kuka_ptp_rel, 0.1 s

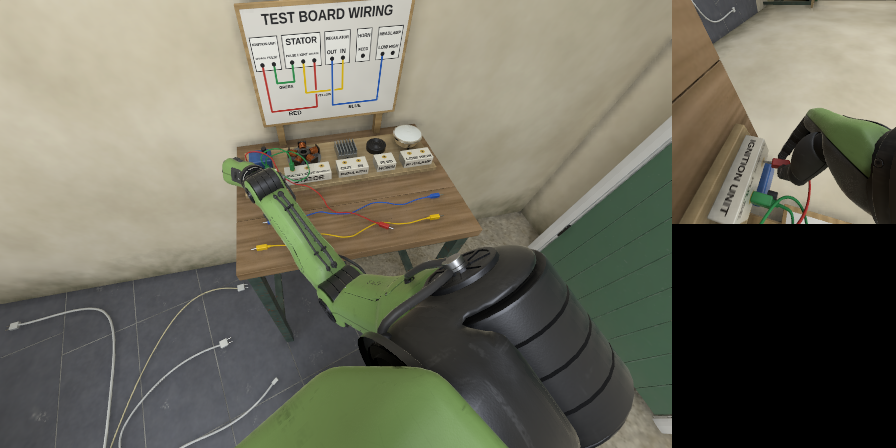R joints 26 2 83 -41 -66, 714 -214 76, 64 -57 -51, 69 72 6, 0, tips 9 35 124, 16 56 126, 7 44 64, -10 43 57. Torso joints 637. Base. Camera 106 -45 613, 46 -37 -81, -63 -78 0

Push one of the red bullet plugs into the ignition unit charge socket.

PTP_REL {A1 -0.05, A2 0.00, A3 0.07, A4 -0.01, A5 0.00}
GRIP(0.3)
SET_thumb({thumb_x -0.5, thumb_y 1.2, thumb_z -0.6})
SET_index({index_x 0.0, index_y -2.0, index_z -0.5})
